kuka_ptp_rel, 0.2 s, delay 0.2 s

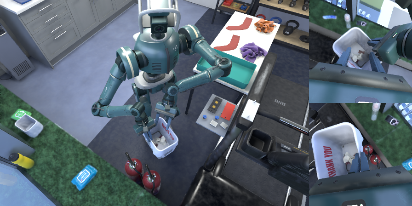R joints 20 48 -15 130 -135 98 34, 436 -272 1025, 48 5 -88, 9 -100 0, 5. L joints 97 0 -96 99 -119 59 60, 423 -187 1092, 42 -48 -77, -76 -64 -1, 55. Torso joints 476. Base. Camera 807 -414 1990, -50 24 -83, 46 89 -2

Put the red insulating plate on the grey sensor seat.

R: PTP_REL {A1 0.01, A2 -0.01, A3 -0.01, A4 0.06, A5 -0.02, A6 0.04, A7 0.04}
R: GRIP(4.4)
L: PTP_REL {A1 0.78, A2 0.53, A3 0.73, A4 0.83, A5 1.15, A6 0.83, A7 -0.11}
L: GRIP(84.1)
